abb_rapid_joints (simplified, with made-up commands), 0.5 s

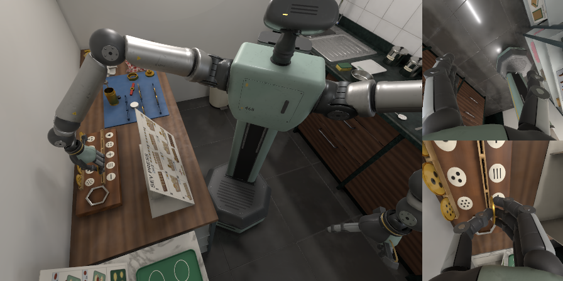R joints -48 136 -21 81 -11 46 -1, 446 -619 900, -8 12 -99, -60 79 14, 0, tips 0 -7 145, 23 9 146, 0 8 147, -23 7 147. L joints -23 131 17 122 -59 25 -127, 435 372 1035, 0 0 -100, 0 -100 0, 126, tips 0 76 145, 23 -74 147, 0 -74 147, -23 -74 147. Torso joints 735. Base. Camera 730 -34 1706, -59 -16 -79, -32 95 4
T_ROB_R: MoveAbsJ [-48.4,136.5,-21.2,80.6,-10.9,46.0,-0.7], v10, fine, tool0;
T_ROB_R: g_MoveTo 0.0;
T_ROB_R: Set_thumb [0.0,-7.4,145.2];
T_ROB_R: Set_index [23.0,9.3,146.4];
T_ROB_R: Set_middle [0.0,7.8,147.4];
T_ROB_R: Set_ring [-23.0,7.2,146.8];
T_ROB_L: MoveAbsJ [-22.8,130.9,16.9,121.6,-59.4,25.2,-127.0], v10, fine, tool0;
T_ROB_L: g_MoveTo 126.1;
T_ROB_L: Set_thumb [0.0,75.7,144.9];
T_ROB_L: Set_index [23.0,-74.1,146.5];
T_ROB_L: Set_middle [0.0,-74.1,146.5];
T_ROB_L: Set_ring [-23.0,-74.1,146.5];
Set_torso [735.5];
Set_base [0.0,0.0,0.0];

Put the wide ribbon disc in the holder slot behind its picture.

T_ROB_R: MoveAbsJ [-50.3,136.1,-18.1,78.7,-12.8,46.2,-0.9], v30, fine, tool0;
T_ROB_R: Set_thumb [0.0,4.4,139.6];
T_ROB_R: Set_index [23.0,4.4,144.4];
T_ROB_R: Set_middle [0.0,0.8,144.3];
T_ROB_R: Set_ring [-23.0,2.4,144.4];
T_ROB_L: MoveAbsJ [-22.7,130.9,16.9,121.6,-59.4,25.2,-127.0], v10, fine, tool0;
Set_base [-0.1,0.0,0.0];
